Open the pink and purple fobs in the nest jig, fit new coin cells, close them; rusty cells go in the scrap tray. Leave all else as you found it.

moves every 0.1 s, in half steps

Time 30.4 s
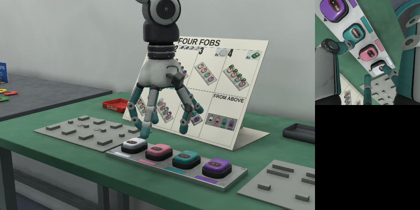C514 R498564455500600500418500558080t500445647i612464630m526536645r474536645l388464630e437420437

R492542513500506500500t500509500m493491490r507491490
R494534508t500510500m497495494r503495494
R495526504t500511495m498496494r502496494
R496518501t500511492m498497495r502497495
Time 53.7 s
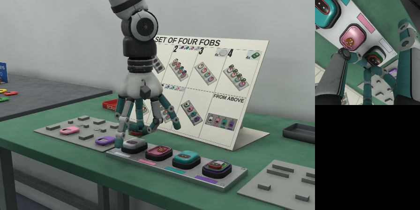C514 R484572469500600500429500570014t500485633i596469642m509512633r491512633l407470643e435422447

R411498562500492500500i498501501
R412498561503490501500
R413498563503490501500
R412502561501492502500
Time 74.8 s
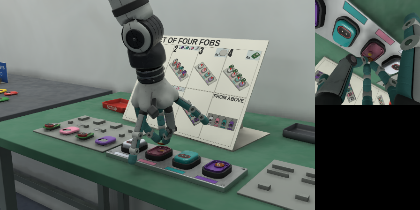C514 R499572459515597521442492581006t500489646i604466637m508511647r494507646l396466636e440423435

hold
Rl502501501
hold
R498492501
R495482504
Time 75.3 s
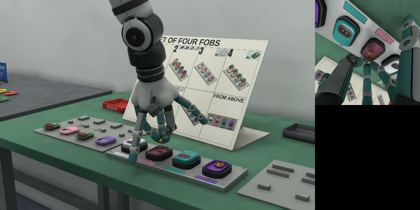C514 R499571459515597521442492581006t500489646i602466638m508511647r494507646l399467638e439422435

R480474517
R459476536499500503500
R440482555
R429490567498500501500
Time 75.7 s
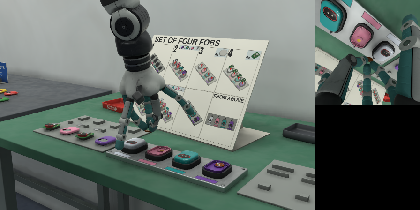C514 R491567466514597520442492581006t500489646i602466638m508511647r494507646l399467638e434417439

R422496571498500501500
R419498574497500503500
R420498573
R420498573499500503500
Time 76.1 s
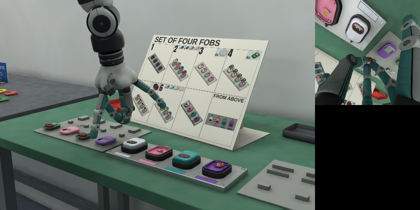C514 R472566484513598518443493582006t500489646i602466638m508511647r494507646l399467638e426414449

R420498572499500503500
R420498573497500503500
R420498573
R420496573499500503500
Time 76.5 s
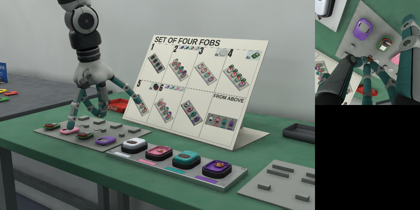C514 R455567500512598516443494582006t500489646i602466638m508511647r494507646l399467638e417413459

R422496573499500503500
R422498573499500503500
R424498577499500504500
R427498580497502505500
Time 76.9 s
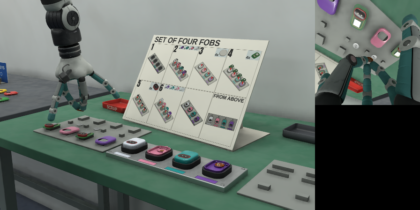C514 R440566515511598514443494582006t500489646i602466638m508511647r494507646l399467638e407413468

R441498584
R461498594499500503500
R487498598499500503500
R515500600497500503500
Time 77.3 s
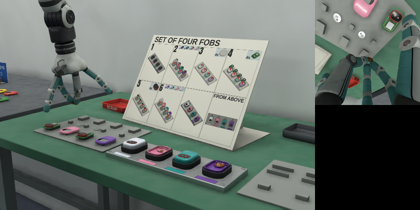C514 R432566538509599511443496582006t500489646i602466638m508511647r494507646l399467638e402419478

R540500594
R559498586499500503500
R570496581499500503500
R573498580499500503500
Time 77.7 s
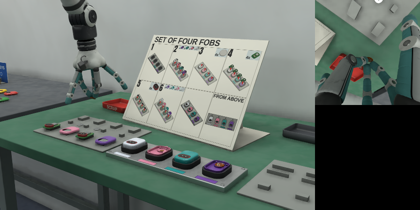C514 R444566557507599509444497582006t500489646i602466638m508511647r494507646l399467638e407430486

R573502578
R573506578501500502500
R564514570499500503500
R551528555
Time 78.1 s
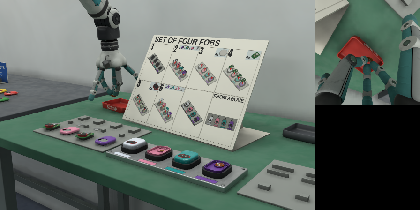C514 R459569573505600507444497583006t500489646i602466638m508511647r494507646l399467638e414448493

R534538535
R516542516
R503536503
R500526500
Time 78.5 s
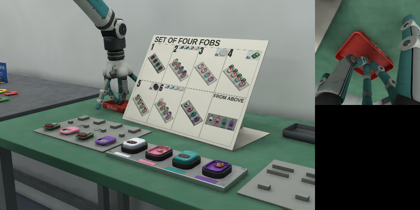C514 R462578577505600507444497583006t500489646i602466638m508511647r494507646l399467638e416461496

R501514497
R501504497
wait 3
R499498498
hold
R501498497
hold
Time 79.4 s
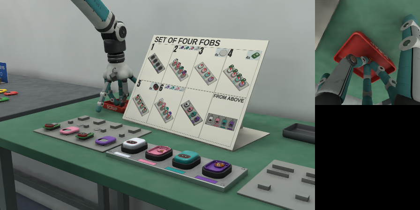C514 R462579577505600507444497583006t500489646i602466638m508511647r494507646l399467638e416463496

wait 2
Rt500502499i501500499m498497498r501500500l499499500
Rt500500499i505499496m499498498r500502500l495498497
Rt500497501i509497492m501500499r498504501l492497494
Rt500496501i509497492m501501500r498505501l491497492
Rr498504501l493498494
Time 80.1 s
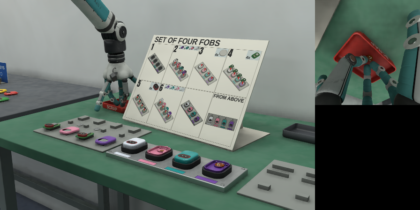C514 R462579577505600507444497583009t500488646i608465633m508510646r493509646l393465634e416463496

hold
R499492498m500501500
R499480496
R493464490i501500500
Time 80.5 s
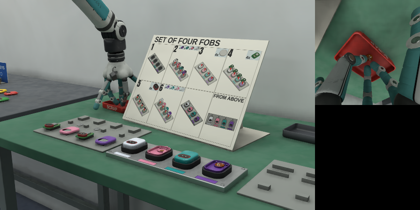C514 R462579577505600507444497583013t500485647i612463629m508512647r491512647l387463629e416462496

R483450478
R464452459
R447462437502500499500
R434476424
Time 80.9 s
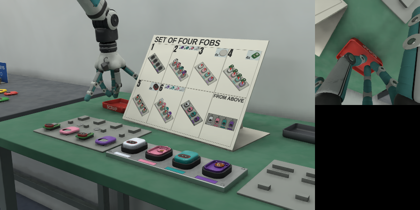C514 R457570570505600508444496583013t500485647i613463629m508512647r491512647l387463629e413444491

R430488419501500497500
R428496418
R428498418500500500500
R435498414502500499500
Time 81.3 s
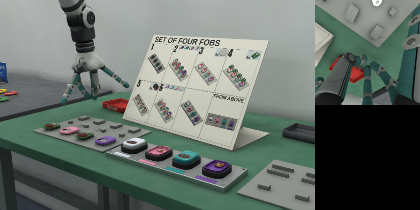C514 R439567551507599510444496582013t500485647i613463629m508512647r491512647l387463629e405428484

R444498409
R465498402502500499500
R491498398
R518500398500500500500
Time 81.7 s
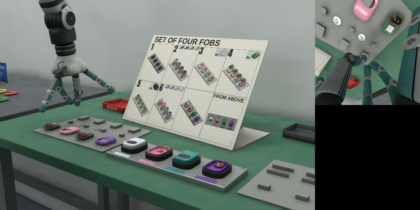C514 R432567530508599512444495582013t500485647i613463629m508512647r491512647l387463629e403418476

R543500404502500499500
R563498413501500497500
R574498422501500497500
R578498427
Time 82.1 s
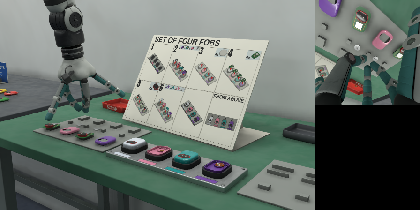C514 R444567512509599513443494582013t500485647i613463629m508512647r491512647l387463629e410414467

R580498427501500497500
R580498427
R580500427501500497500
R580500428
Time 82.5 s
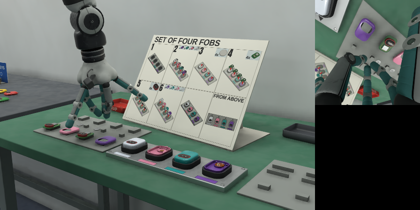C514 R459567498510598515443494582013t500485647i613463629m508512647r491512647l387463629e420414458

R580500428501500497500
R580500427501500497500
R578498427501500497500
R578498427501500497500
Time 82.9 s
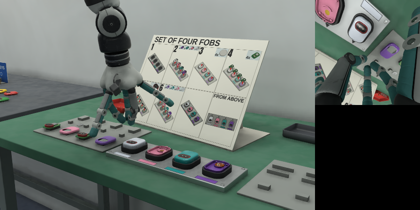C514 R479567481511598516443493582013t500485647i613463629m508512647r491512647l387463629e429416448

R578498427503500497500
R578500427
R578500427501500497500
R578498429
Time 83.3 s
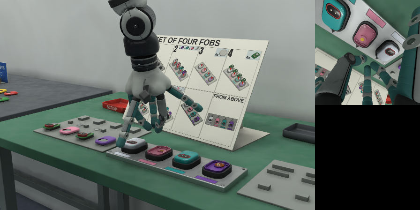C514 R496567466512598518443492582013t500485647i613463629m508512647r491512647l387463629e436420439

R578498429501500497500
R578498427
R578498427503502497500
R576500430
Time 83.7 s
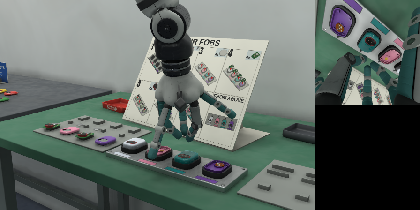C514 R512567452513597519443491581013t500485647i613463629m508512647r491512647l387463629e443426429

R573502433501500497500
R563508442501500497500
R547518456
R529524472
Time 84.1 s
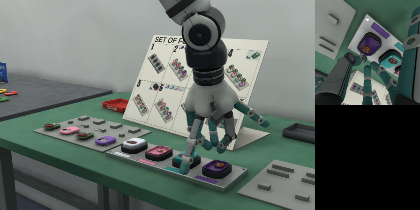C514 R528570438514597521443491582013t500485647i613463629m508512647r491512647l387463629e450434422

R511524488499500498500
R501516496
R497506499
R498500501
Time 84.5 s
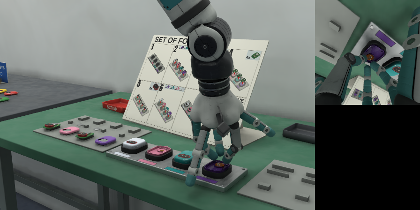C514 R530574436515597521443491582013t500485647i613463629m508512647r491512647l387463629e452438421

hold
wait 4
R496498501
hold
hold
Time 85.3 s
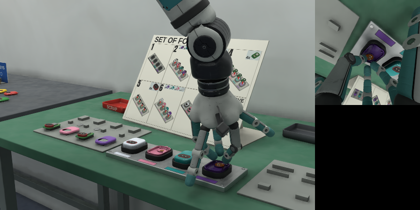C514 R530574436515597521443491582013t500485647i613463629m508512647r491512647l387463629e452438422

hold
R497504499
R497510499499500498500
R497510499
R497506499
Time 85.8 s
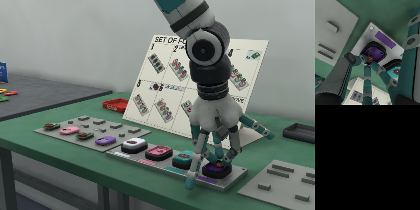C514 R530576436516597521443492582013t500485647i613463629m508511646r491512647l387463629e452439422

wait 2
Rm502501501
hold
Rt500501500m501499501r501498500
Rt500505500m499497501r503496500
Rm498496501r503495500
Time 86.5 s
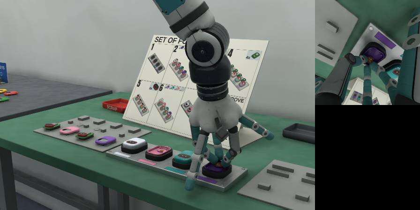C514 R529576436516597521443492582011t500486647i613463629m507511646r492511647l387463629e452439422

R500502500t500505500m498496500r503497499
Rt500501499m499498499
R501502502t500504497i499500501m498496497r504495496l502501502
R501498502i497501503l505502504
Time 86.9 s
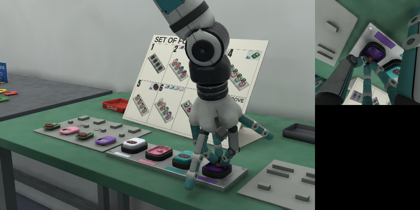C514 R529576436515597521443492581008t500488647i613463629m506510647r492510648l388464630e452439422

R500492500i495501504l506502505
R500486500i496502504l506502505
R497478499i497501503l505501504
R496474499i497501503l505501504
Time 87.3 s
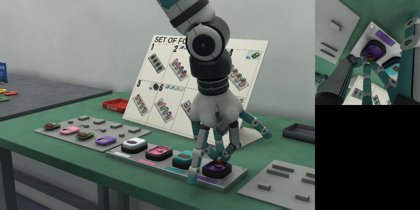C514 R530573436516597521443492582005t500489647i608465634m507510647r494506645l395466636e451437422

R498482501i498500501r502500500
hold
hold
hold
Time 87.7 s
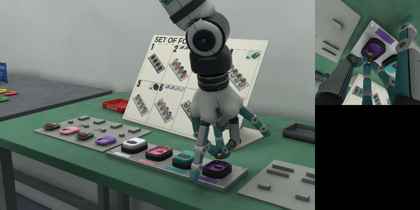C514 R530571436516597521443492582005t500489647i602466638m507511647r495506646l398466638e451436422

R494486502
R486476509
R467474527501504502500
R448478548501506502500
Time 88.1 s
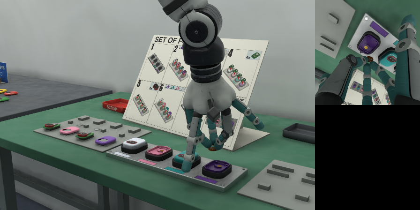C514 R525567440515597521444491583005t500489647i602466638m507511647r495506646l398466638e448432423

R432486564501506502500
R420494573501508504500
R417498577501508504500
R417498577501508504500
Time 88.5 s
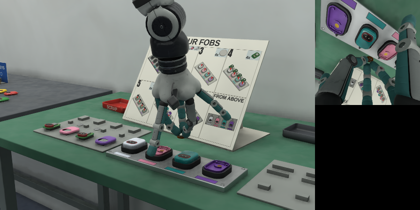C514 R508566456515597520449490586005t500489647i602466638m507511648r495506646l398466638e441424431

R417498575501508504500
R417498575501508504500
R417498575501506504500
R417498577501506504500
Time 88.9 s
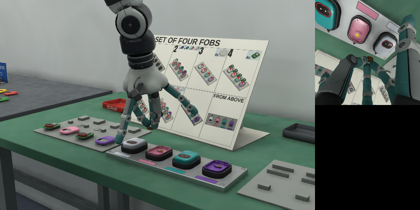C514 R490566473514597520455489588005t500489647i602466638m507511648r495506646l398466638e434418441

R419498576501508502500
R419498574501508502500
R417498575501508504500
R417498575501508504500
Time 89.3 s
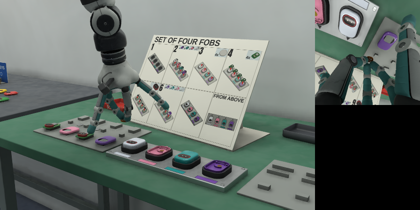C514 R475566487513597519460488591005t500489647i602466638m507511648r495506646l398466638e426415451

R419498574501508504500
R419498576501506504500
R419498576501506504500
R419496576501508504500
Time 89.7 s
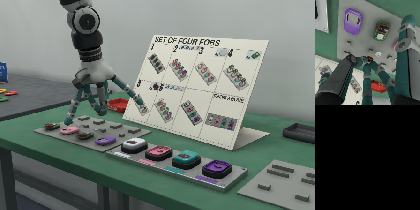C514 R457566504512598518465487593005t500489647i602466638m507511648r495506646l398466638e417414461

R419496574501508504500
R419498576501508504500
R422498577501508504500
R424498579501508504500
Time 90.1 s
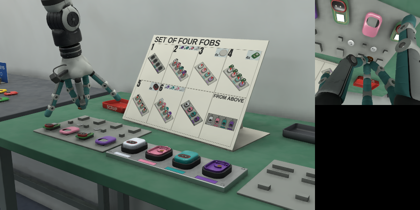C514 R438566523511598518471486595005t500489647i602466638m507511648r495506646l398466638e407415470

R435498588501510504500
R452498595501510504500
R484498602501508504500
R512498603501506504500
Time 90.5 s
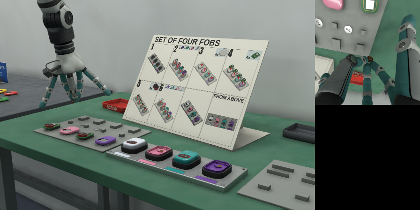C514 R430566544510598517478486597005t500489647i602466638m507511648r495506646l398466638e401420479

R539498597501508504500
R558498591501508502500
R569498585501508502500
R572498582501508504500
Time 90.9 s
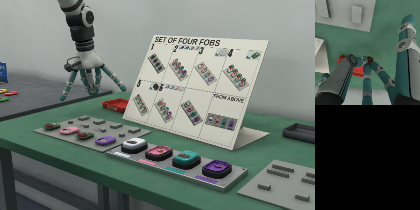C514 R441566562509598516483486598005t500489647i602466638m507511648r495506646l398466638e405431487

R573502580503508503500
R573508578503508501500
R561520567501506502500
R548532552501506502500
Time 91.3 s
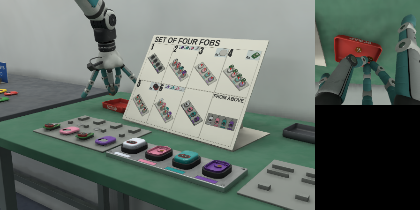C514 R457570580507599515490486598005t500489646i602466638m507511648r495506646l398466638e412450494

R528542529502504499500
R511544509
R502532499
R499520498
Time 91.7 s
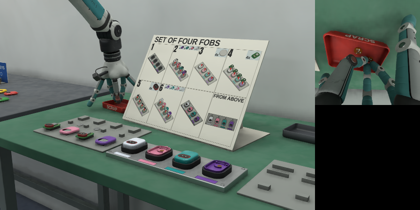C514 R459578583508599515491486599005t500489646i602466638m507511648r495506646l398466638e414461497

R499510498
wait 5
R501498497
hold
hold
hold
Ri503500498r501500500
Rt500500499m499498498r499503500l495499496
